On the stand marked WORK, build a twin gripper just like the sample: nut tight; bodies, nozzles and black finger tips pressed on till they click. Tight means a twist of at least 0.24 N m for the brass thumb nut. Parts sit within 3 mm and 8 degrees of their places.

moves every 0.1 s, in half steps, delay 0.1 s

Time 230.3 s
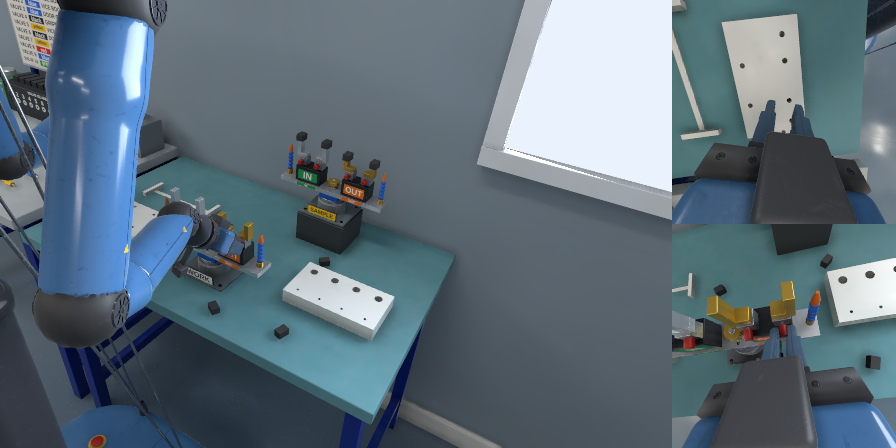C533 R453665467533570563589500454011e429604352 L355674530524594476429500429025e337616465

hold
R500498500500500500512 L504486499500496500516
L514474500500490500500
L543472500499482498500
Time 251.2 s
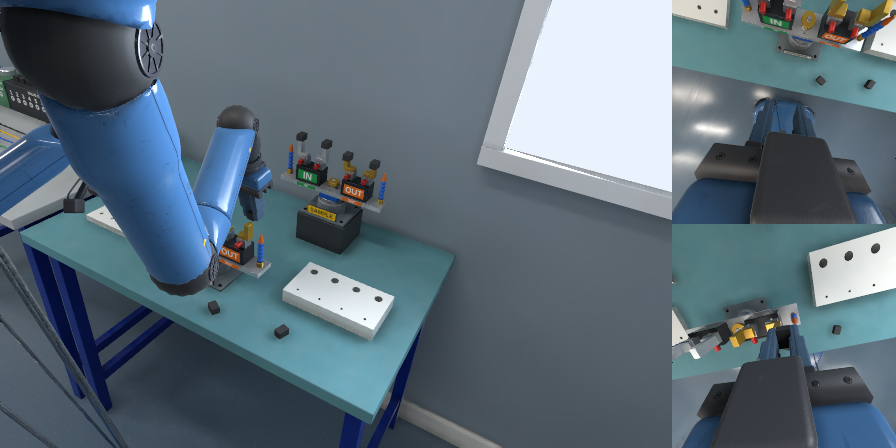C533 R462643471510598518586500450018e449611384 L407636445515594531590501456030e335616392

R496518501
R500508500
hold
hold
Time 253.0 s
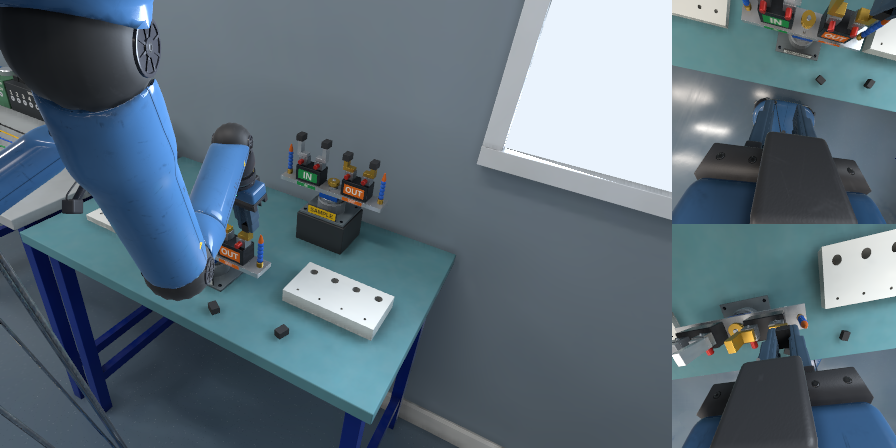C533 R460653471510598520588500453018e448612382 L407636444515594531590501456030e335616392

R501528502
R501516502
R500504500
R500500500
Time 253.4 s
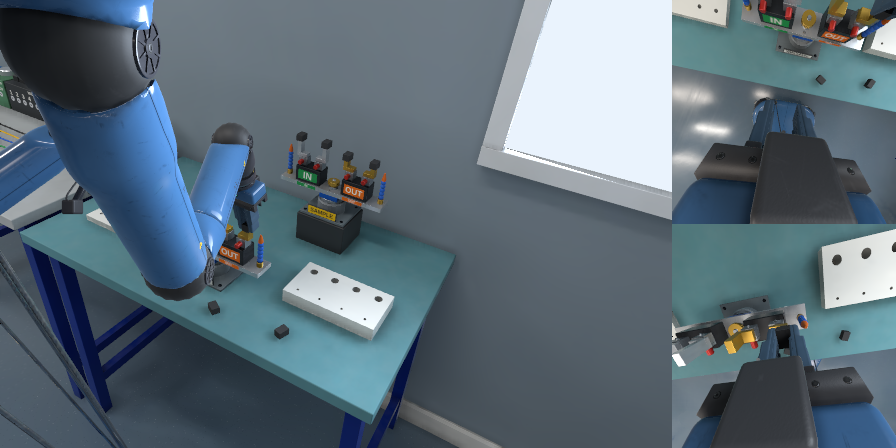C533 R460653471510598519588500453018e448612383 L407636444515594531590501456030e335616392

hold
hold
hold
hold
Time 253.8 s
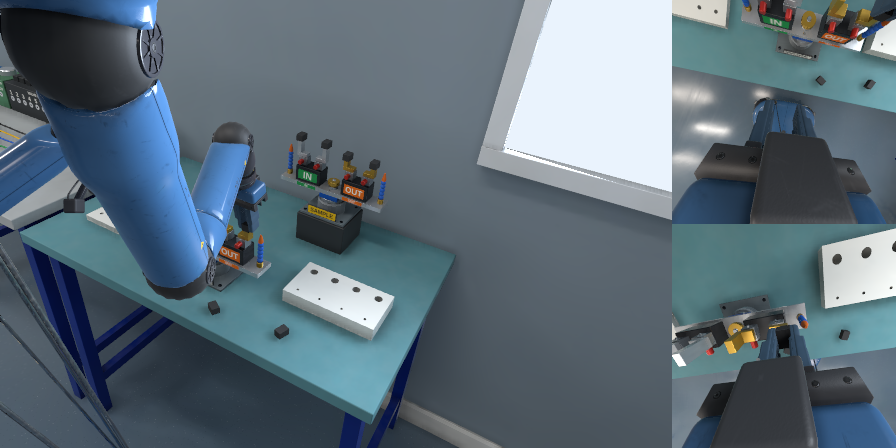C533 R460652471510598519588500453018e448612383 L407636445515594531590501456030e335616392

hold
R500500500500500500512
hold
hold
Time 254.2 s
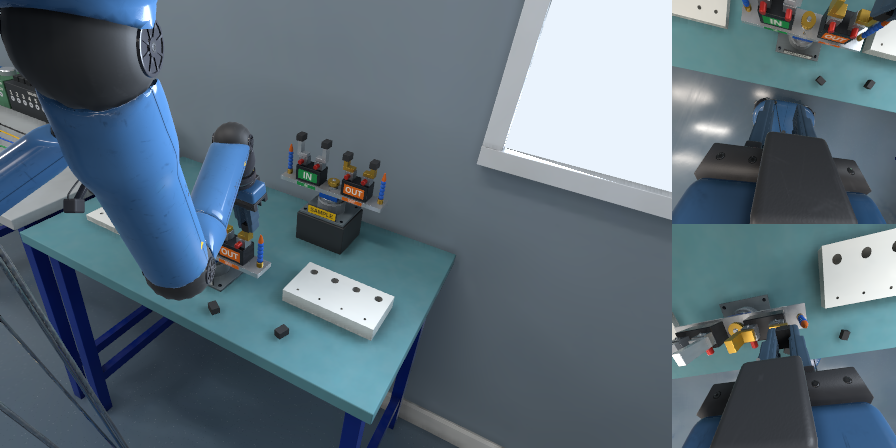C533 R460652471510598519588500453018e448612382 L407636445515594531590501456030e335616392

hold
hold
hold
R500494500
R499480498
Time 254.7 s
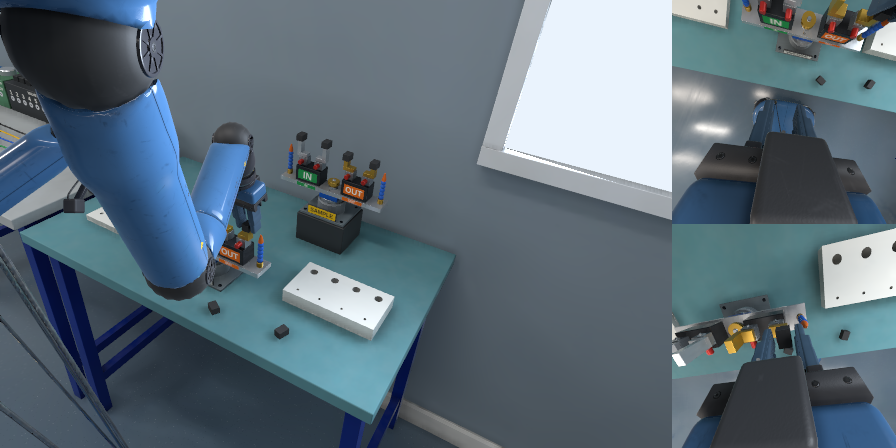C533 R460652471510598519588500453030e448612382 L407636445515594531590501456030e335616392

R498464497498502501519
R498452494497506502500
R496456491493510504500
R490480482490514507500
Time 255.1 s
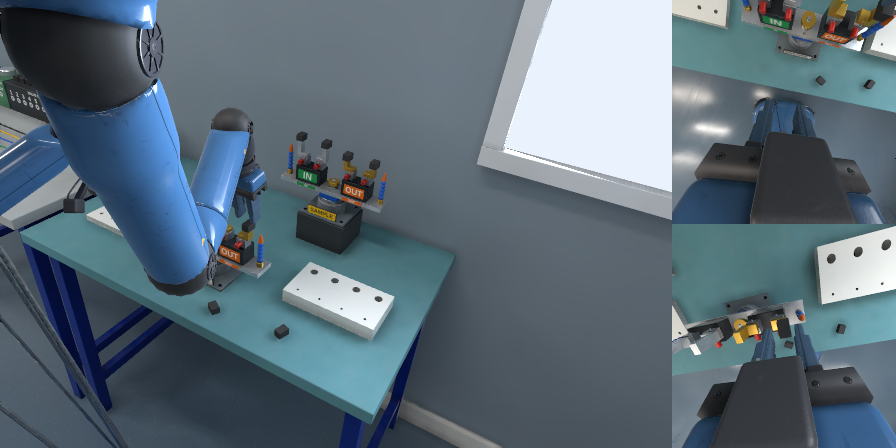C533 R459644470509598517587501450031e448611384 L407636445515594531590501456030e335616392

R484510477487516506500
R482532473488516508500
R482538473490514507500
R485534478493510504500
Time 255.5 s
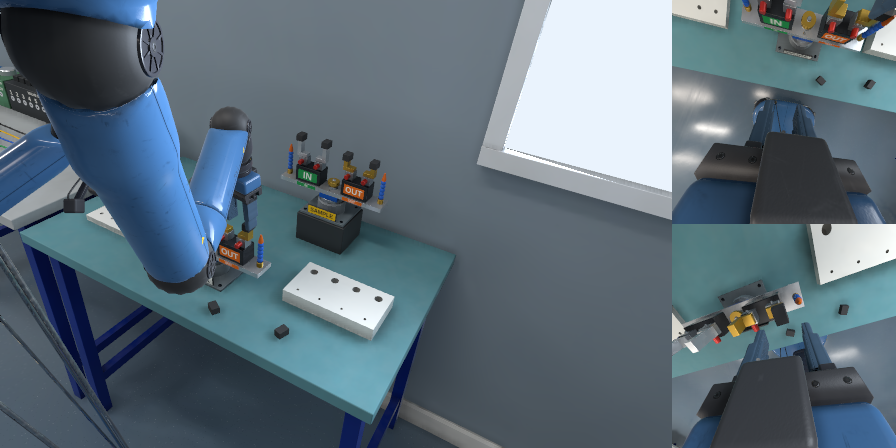C533 R456647465505600508580500440049e448611384 L407636445515594531590501456030e335616392

R484538477494510506500
R479554468491514508500
R473568460488518511500
R472570459488520511500
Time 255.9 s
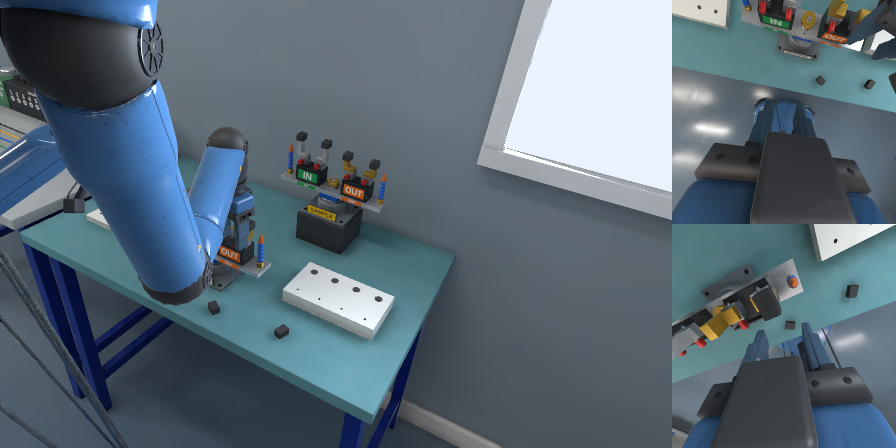C533 R452658459501600501574500432049e447612380 L407636445515594531590501456030e335616392

R475560464491518511500
R482542476494512509500
R488536482494510506500
R485542478494512506500
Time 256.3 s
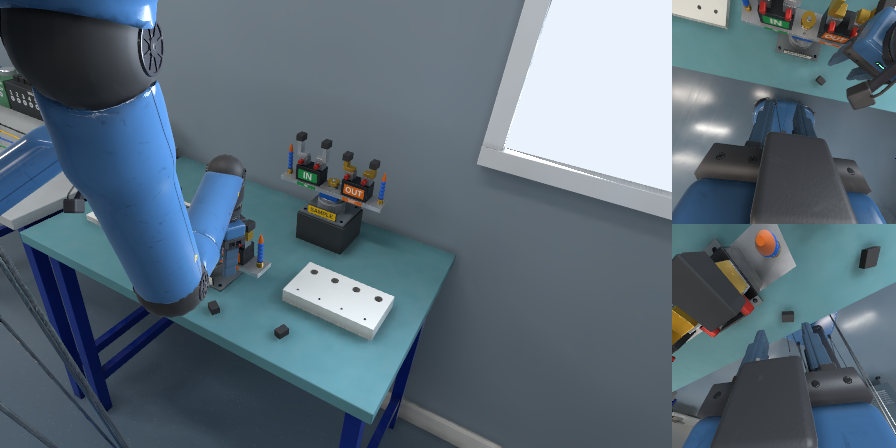C533 R447670452493600495565500424049e447614376 L407636445515594531590501456030e335616392

R482554476494514509500
R482568476493516512500
R485566481493514512500
R493548490496510508500
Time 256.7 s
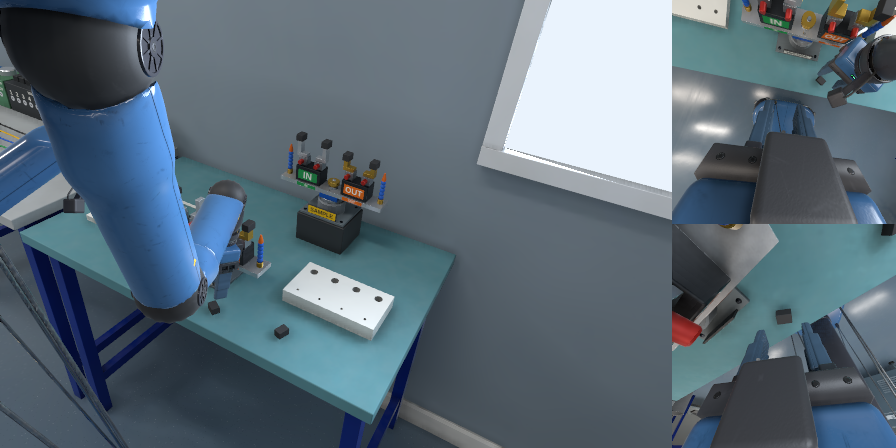C533 R443683447485598490556500417049e447615374 L407636445515594531590501456030e335616392

R499528498498506504500
R500512500
R500502500
R500500500
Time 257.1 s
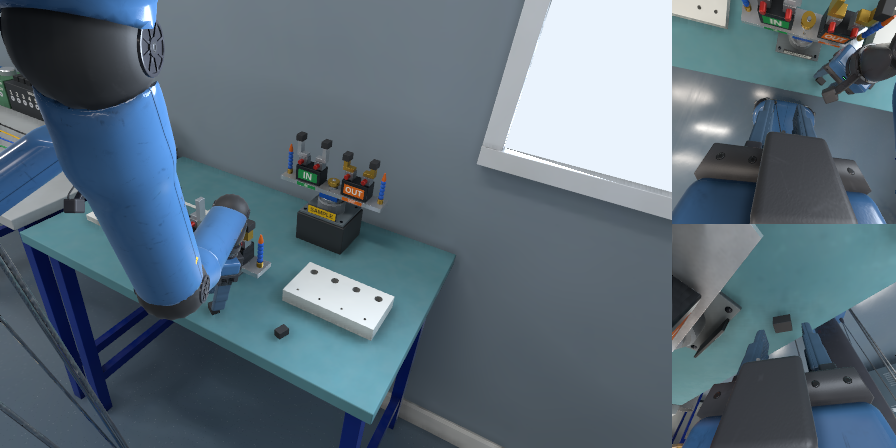C533 R443689447482598489553500415049e448614375 L407636445515594531590501456030e335616392

hold
hold
R500512500
R498524501
R498528501499498498500
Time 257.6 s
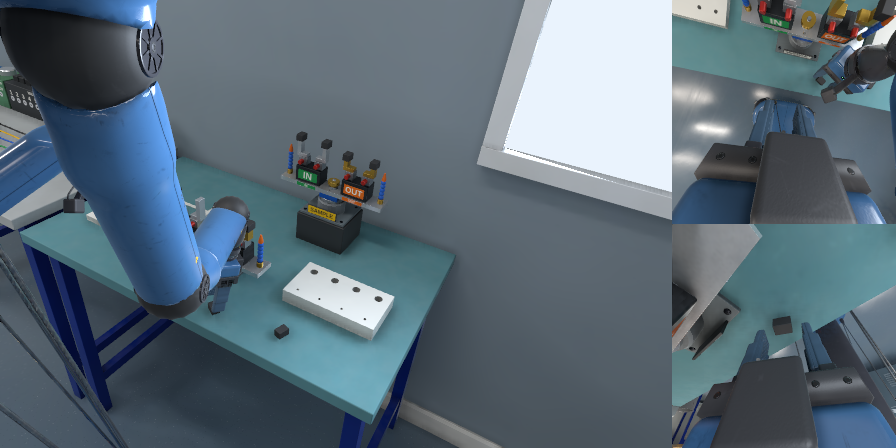C533 R443691446482598489553500415049e448614375 L407636445515594531590501456030e335616392

R500526500
R499516498
hold
R500500500
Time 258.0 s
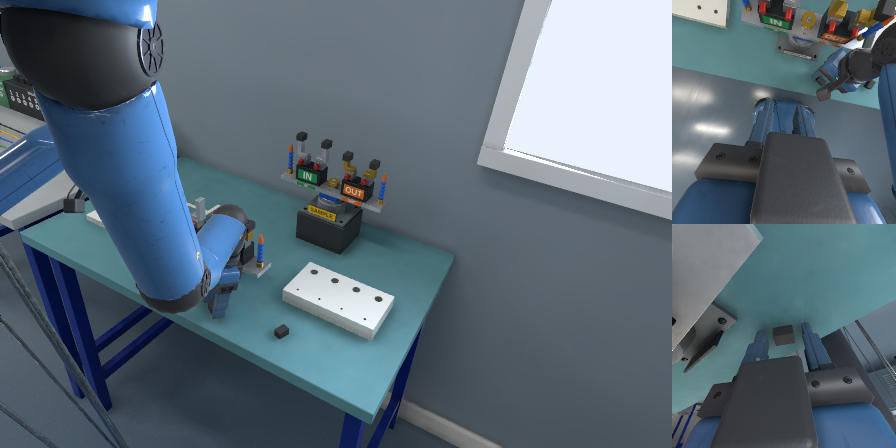C533 R442695447483598488554499416049e448613377 L407636445515594531590501456030e335616392

R500500500501500502460
R500500500500500500460
R500500500500500500460
hold
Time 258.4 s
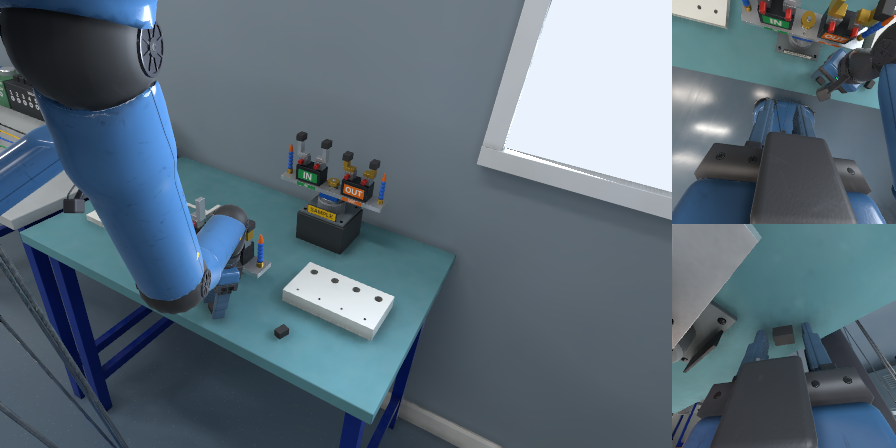C533 R442695447483598489554500416049e448614377 L407636445515594531590501456030e335616392

hold
R500500500500500500462
hold
hold
hold
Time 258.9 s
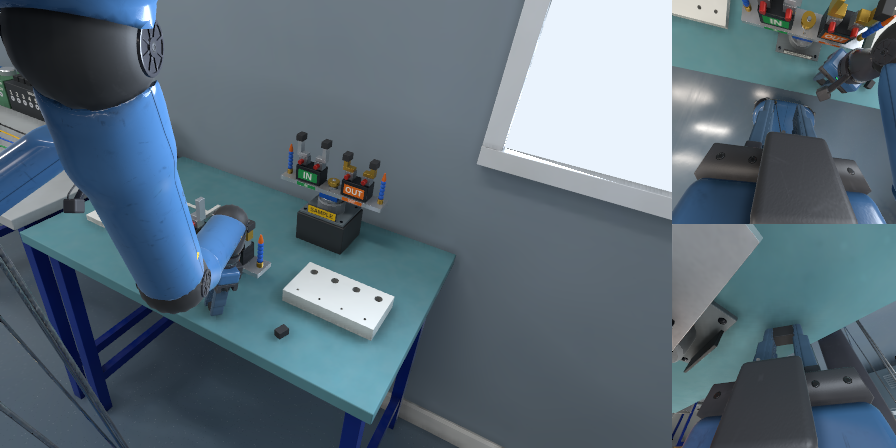C533 R442695447482598489554500416026e448613377 L407636445515594531590501456030e335616392

hold
R500486500500502500500
R500470500500504500500
R498456504500508500500
R496446508500516500500
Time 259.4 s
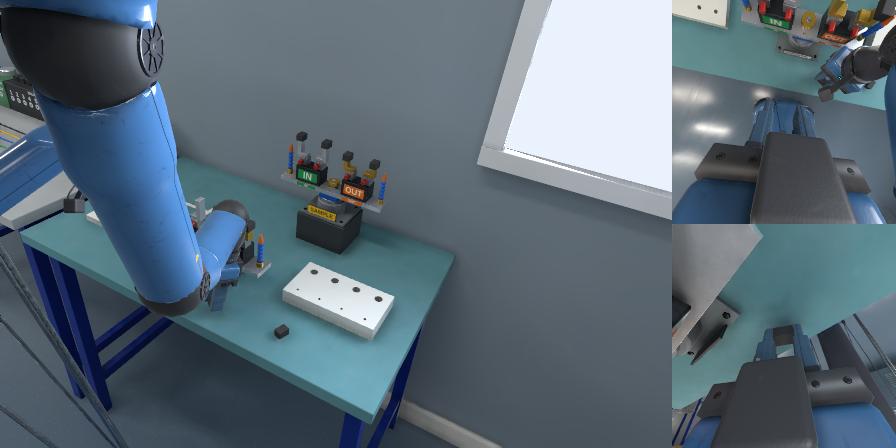C533 R442691447482598489552500414026e448614376 L407636445515594531590501456030e335616392

R488432518499526503500
R483424528501534504500
R484432530501532504500
R486444526499528503500
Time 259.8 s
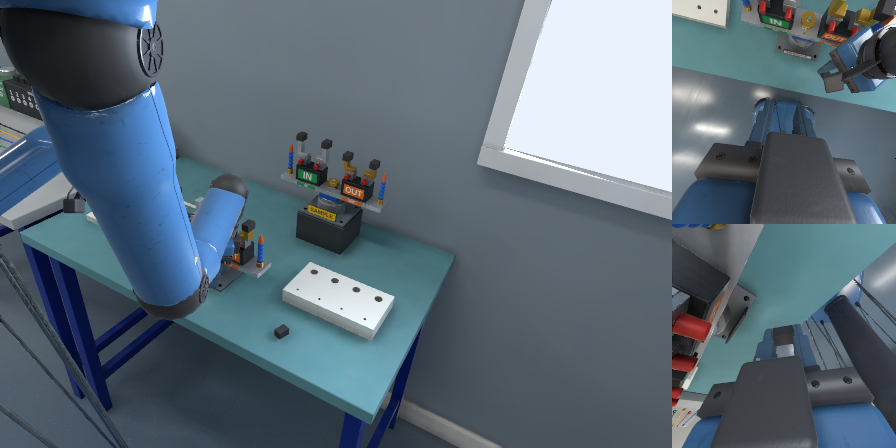C533 R440676451479598494533501406026e447614375 L407636445515594531590501456030e335616392

R489460519499520503500
R491470516499516503500
R489462519499520503500
R487448531501526502500
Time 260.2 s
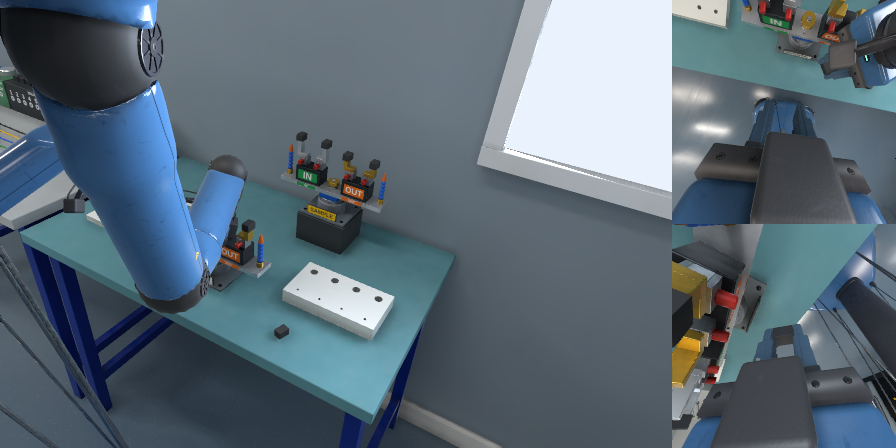C533 R437667456476597497517501401026e447614377 L407636445515594531590501456030e335616392

R481434547501536502500
R477424559501544502500
R479430562500540500500
R483446557499534498500
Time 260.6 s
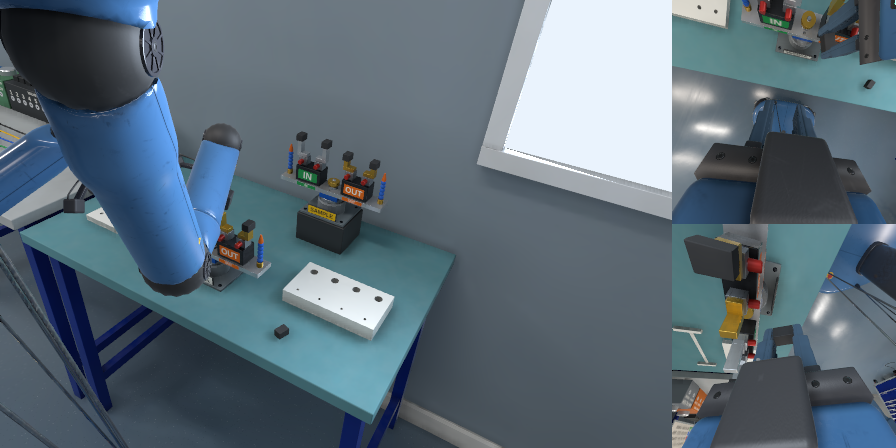C533 R433652467476597505488502401026e447611384 L407636445515594531590501456030e335616392

R487464545499524498500
R491476533499516498500
R492480532499514498500
R493478536499518498500
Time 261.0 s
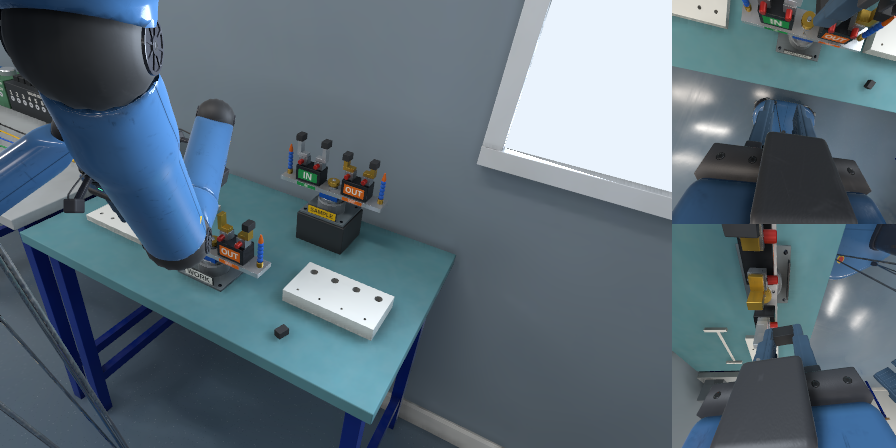C533 R430645476478597508471501404026e445607393 L407636445515594531590501456030e335616392

R490478546499522498500
R487484552498524497500
R491498540498518497500
R495510521499510498500
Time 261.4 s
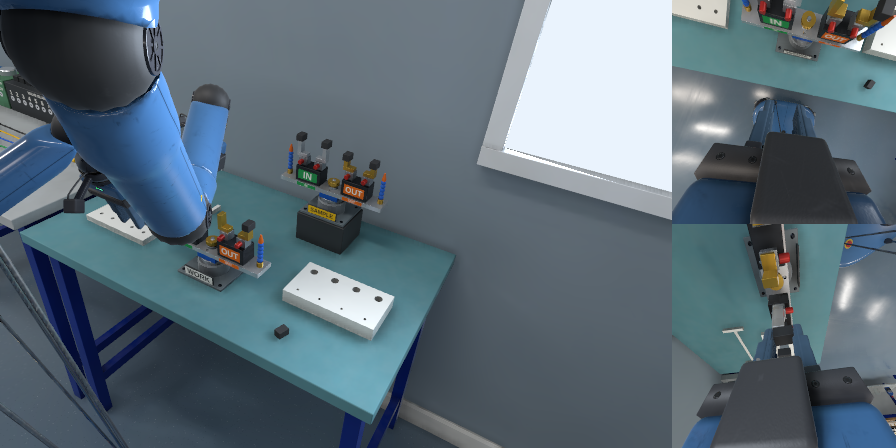C533 R428641486481598509456500410026e443602402 L407636445515594531590501456030e335616392

R497510507
R500504500500502500500
R502502499
hold
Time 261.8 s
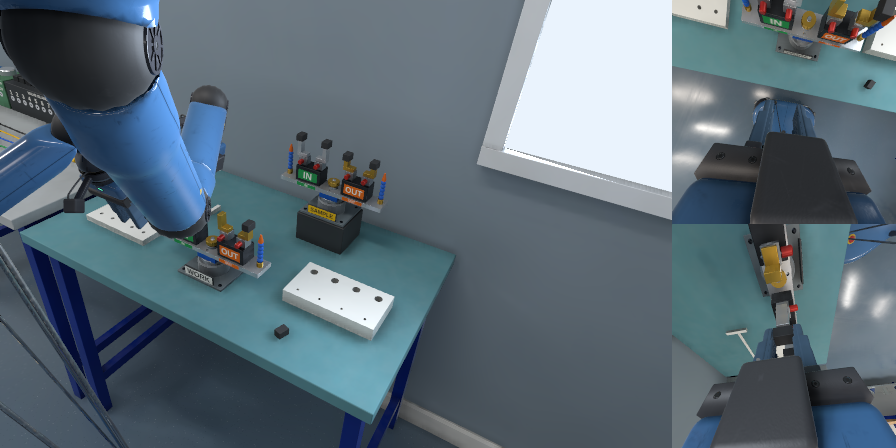C533 R427643488482598509453500412026e443600404 L407636445515594531590501456030e335616392

hold
hold
hold
hold
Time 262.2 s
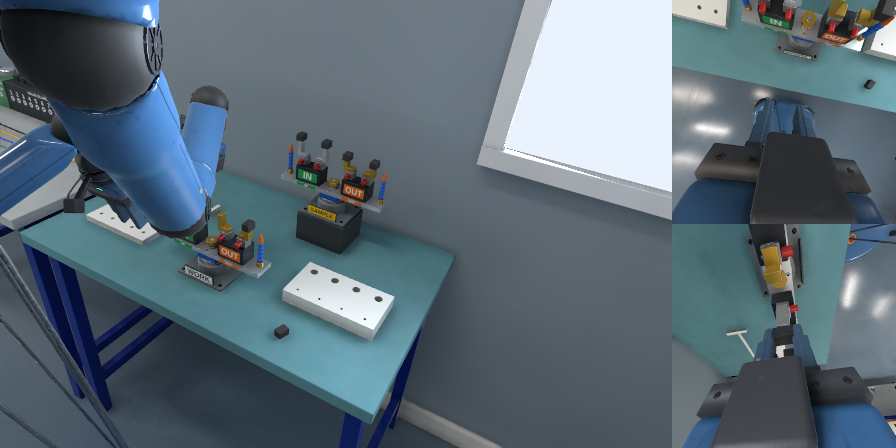C533 R428643488482598509453500412026e443600404 L407636445515594531590501456030e335616392

hold
hold
hold
R501500497
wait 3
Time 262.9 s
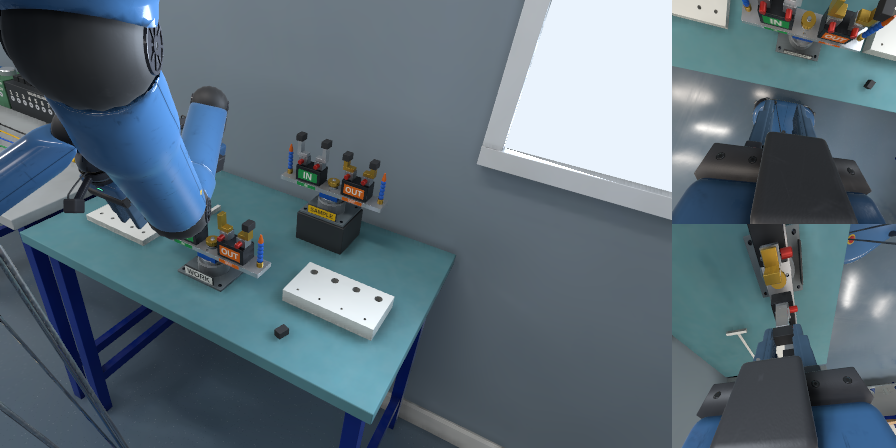C533 R428643488482598509453500412026e443600404 L407636445515594531590501456030e335616392

R498502501
R498506501
R498510501
R500514500
R500518500
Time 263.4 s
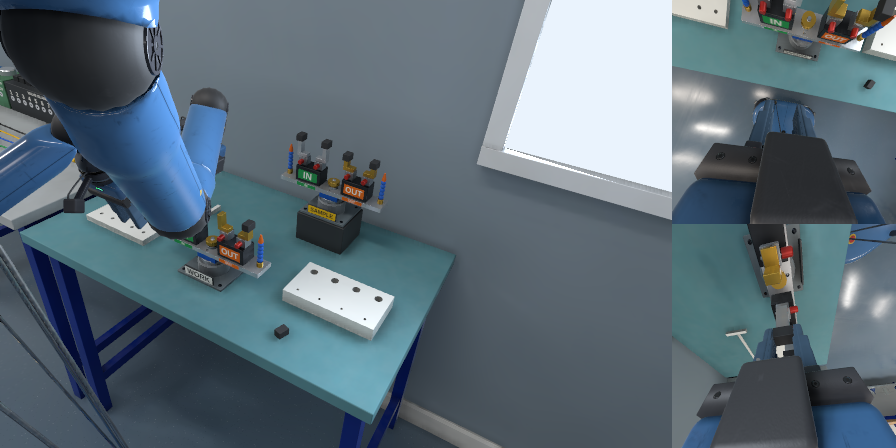C533 R427644488482598509453500412026e443600404 L407636445515594531590501456030e335616392

R500520500
R499524498
R499526498
R499530498500498500500
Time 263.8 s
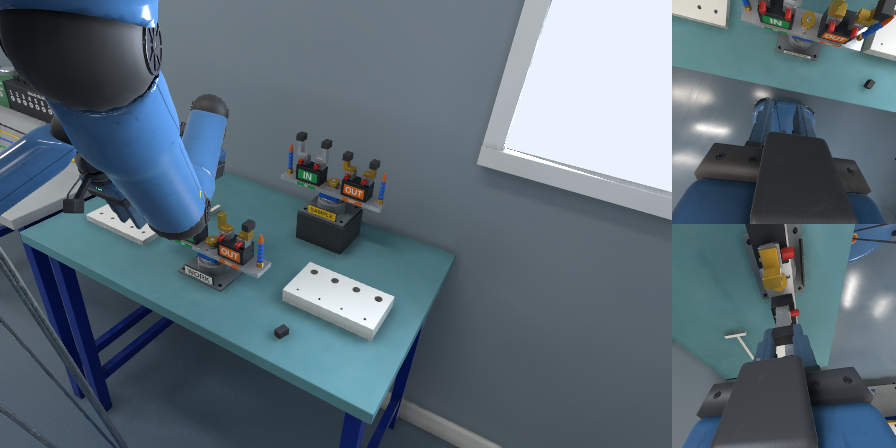C533 R427647488482598510453500412026e443600403 L407636445515594531590501456030e335616392

R498528501
hold
hold
R500514500
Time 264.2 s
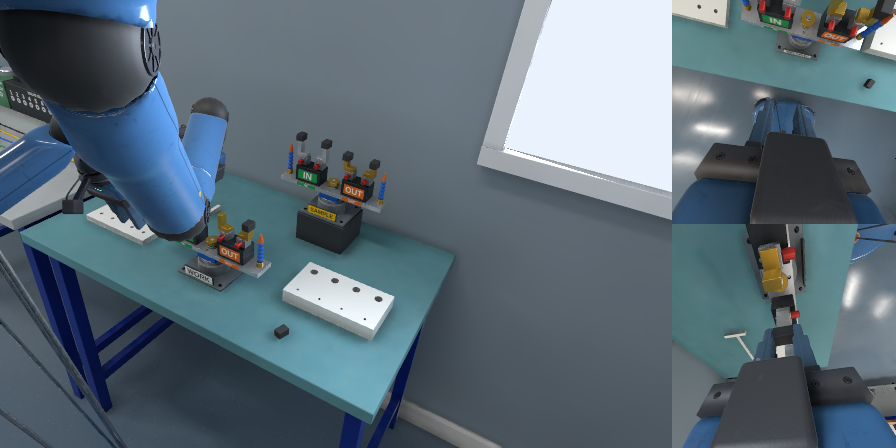C533 R427649488482598511454501411026e443600403 L407636444515594531590501456030e335616392

R502502499
R502500499
R499500498
hold
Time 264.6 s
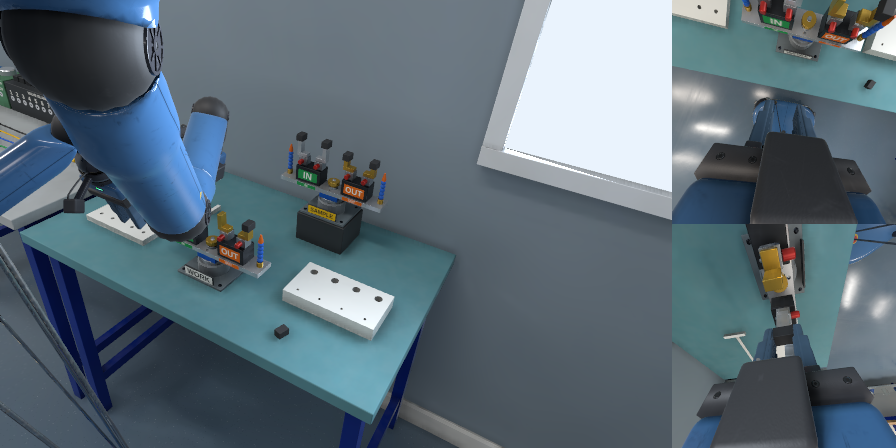C533 R427648488482598509454500411026e443601403 L407636445515594531590501456030e335616392

hold
R500500500500500500511
hold
hold
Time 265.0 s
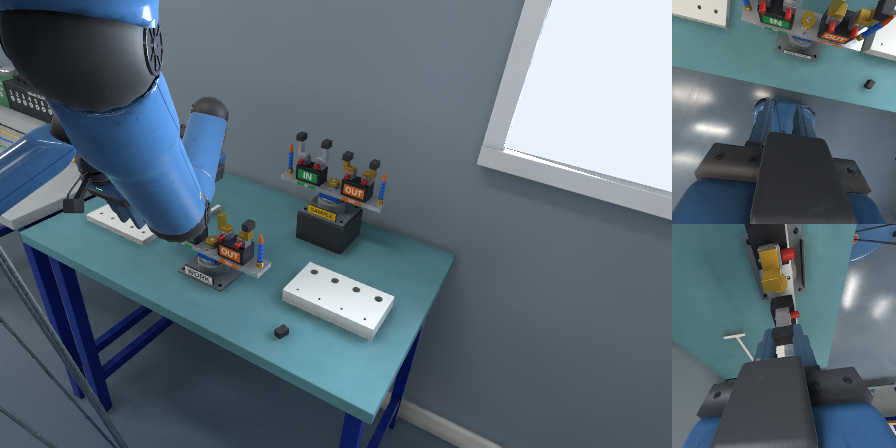C533 R427648488482598510454500411026e443601403 L407636445515594531590501456030e335616392

hold
R500496500
R502484499
R503470498500500500511
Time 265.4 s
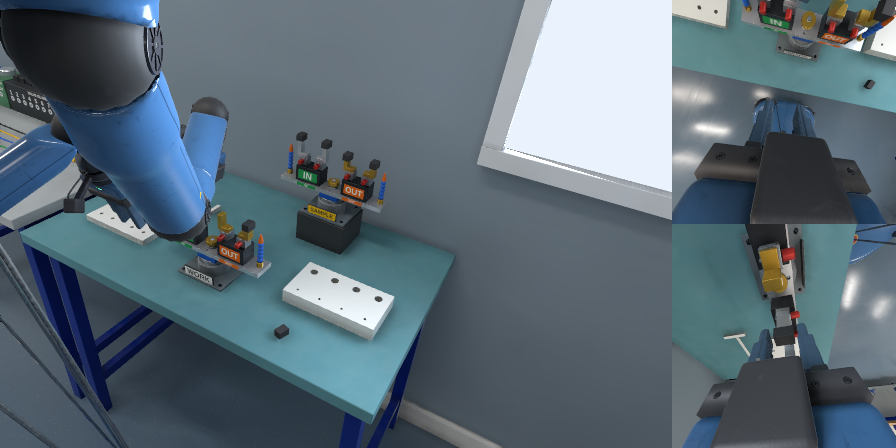C533 R427648488482598510454500411037e443601403 L407636445515594531590501456030e335616392

R502464496
R504466492
R515484473499502498500
R527504450499504498500
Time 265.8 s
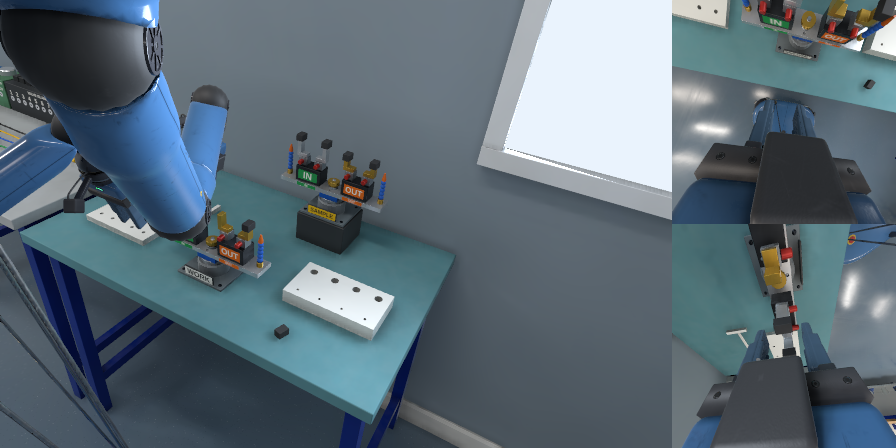C533 R428641487482598510454500411048e443601403 L407636445515594531590501456030e335616392

R534516436501504497500
R535522433501504497500
R529520447499504498500
R522516461498504497500
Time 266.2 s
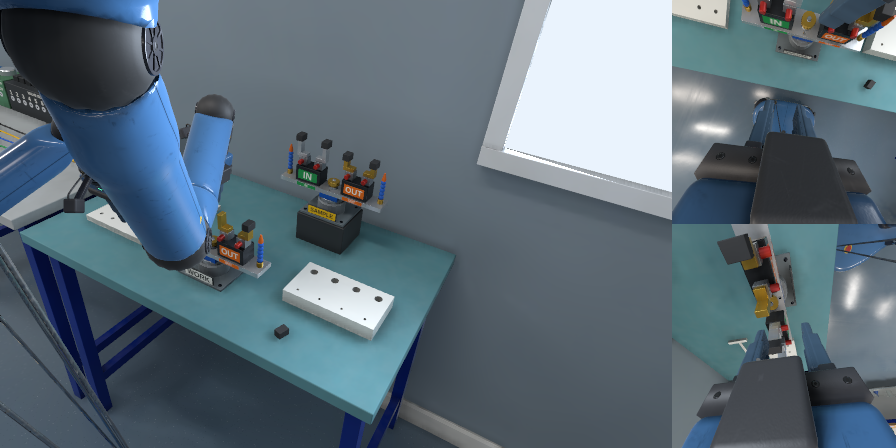C533 R435644474484598511451501413048e445608391 L407636445515594531590501456030e335616392

R526522456498504497500
R539532443499506496500
R557544430498508494500
R568556423497510495500
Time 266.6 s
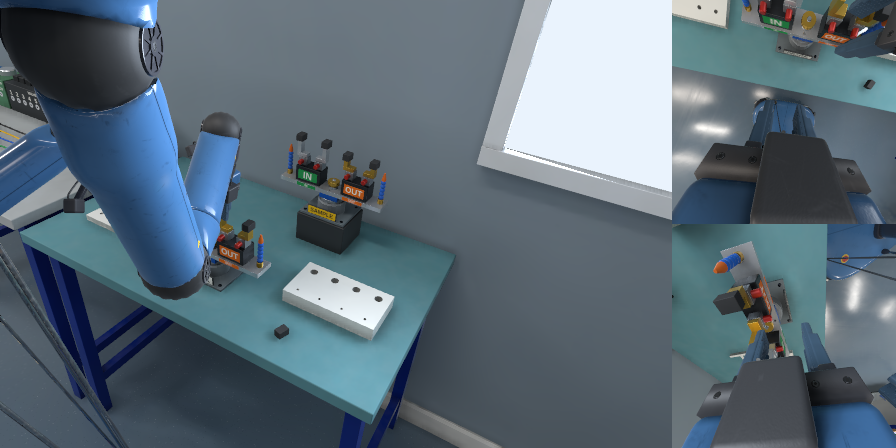C533 R442649464487599511448502415048e447613380 L407636445515594531590501456030e335616392

R575562425494510494500
R575562435496510493500
R562554453496510493500
R548544468495508496500
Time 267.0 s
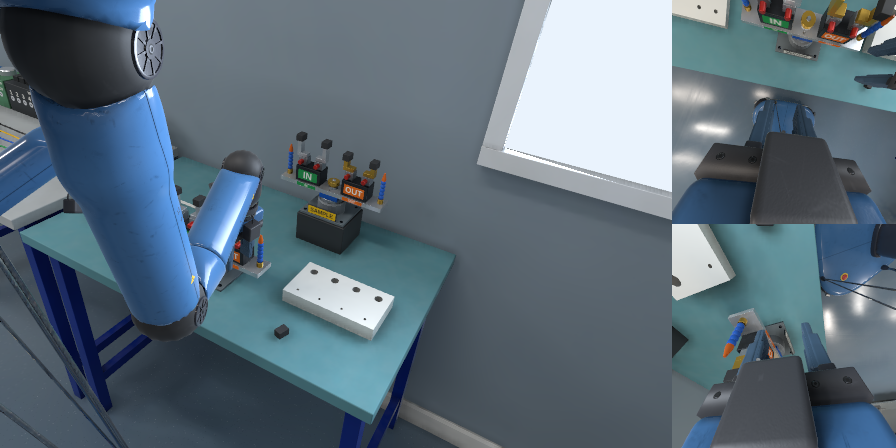C533 R458662448491599509442502419048e449616365 L407636445515594531590501456030e335616392

R538534477496506498500
R533532478498506497500
R546544469497508495500
R564558459494512494500
